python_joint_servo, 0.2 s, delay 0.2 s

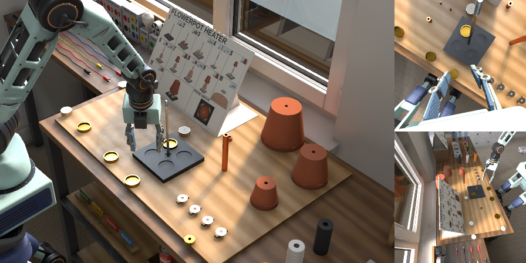R joints 50 27 38 129 -15 24 -46, 423 -63 147, 15 15 -98, 68 -73 -1, 61. Torso joints 356. Base. Camera -378 -1082 1217, 55 56 -62, 71 -70 0
arm.servo_j([0.869, 0.474, 0.662, 2.249, -0.255, 0.416, -0.798])
arm.gripper.move(0.061)
torso.move(0.356)
base.move(0.000, 0.000, 0.000)

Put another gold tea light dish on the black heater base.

arm.servo_j([0.935, 0.516, 0.671, 2.400, -0.295, 0.243, -0.933])
